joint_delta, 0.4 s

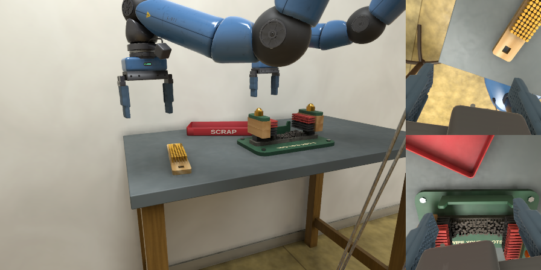R joints -16 34 67 0 -101 16, 612 -66 996, 0 0 -100, 0 -100 0, 94. L joints 31 16 96 0 -112 -31, 459 444 996, 0 0 -100, 0 -100 0, 94. Torso joints 812. Base. Camera -134 618 1083, 85 -46 -25, -48 -87 -3

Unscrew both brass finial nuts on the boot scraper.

R500497506500497500500 L500498504500498500500 B522527407
